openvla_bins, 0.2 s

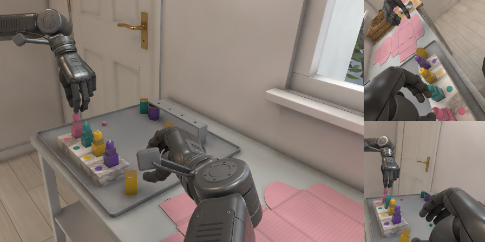R -56 75 551, -58 40 71, 12 -82 56, 36, tips 15 21 124, 21 72 125, 4 72 125, -12 73 122, -28 75 109. L -289 -43 817, -6 90 44, -70 -35 62, 24, tips 15 -27 124, 24 -66 126, 6 -67 125, -10 -40 66, -21 -39 60. Base. Camera 472, 5 -90 -44

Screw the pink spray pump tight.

128 128 128 128 128 128 97 128 128 128 128 128 128 128 128 128 128 128 128 128 128 128 125 130 132 129 118 123 64 128 128 128 128 128 128 128 128 128 128 128 128 128 128 128 128 128 128
